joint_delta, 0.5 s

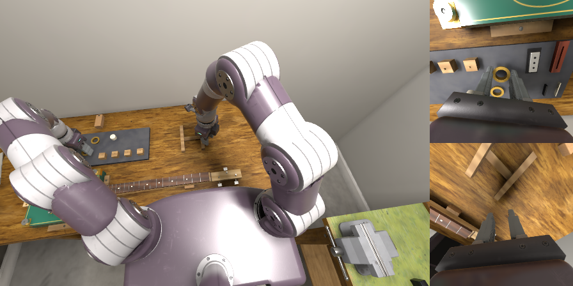R joints -25 23 34 96 0 28 152, 396 -30 108, 0 0 -100, 80 -60 0, 31. L joints 40 51 23 65 0 41 -55, 436 504 53, -1 0 -100, 27 96 -1, 37. Torso joints 798. Base. Camera 8 -6 785, 47 -7 -88, -14 -99 0

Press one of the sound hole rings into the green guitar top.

R500500500500500500501500 L551334553655500460535465 B500500500
